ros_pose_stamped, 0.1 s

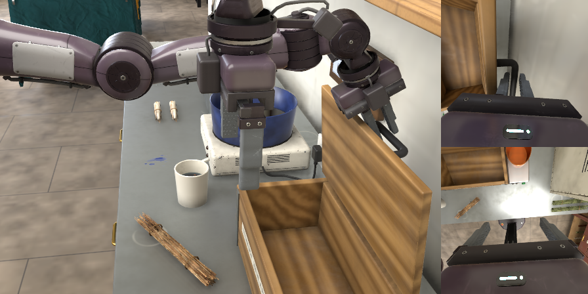R 503 -98 487, 0 0 -100, 0 -100 0, 110. L 827 165 362, 48 0 -87, 87 0 48, 21. Camera 408 -570 749, 14 87 -47, 99 -15 1
right_pose: {position: {x: 0.5029, y: -0.0977, z: 0.4866}, orientation: {x: 1.000, y: 0.000, z: -0.001, w: 0.001}}
right_gripper: {position: 0.1100}
left_pose: {position: {x: 0.8273, y: 0.1647, z: 0.3622}, orientation: {x: 0.683, y: 0.686, z: 0.178, w: 0.176}}
left_gripper: {position: 0.0209}

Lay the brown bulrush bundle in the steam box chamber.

right_pose: {position: {x: 0.5032, y: -0.0976, z: 0.4865}, orientation: {x: 1.000, y: 0.000, z: -0.001, w: 0.001}}
left_pose: {position: {x: 0.8176, y: 0.1653, z: 0.3803}, orientation: {x: 0.680, y: 0.683, z: 0.190, w: 0.188}}
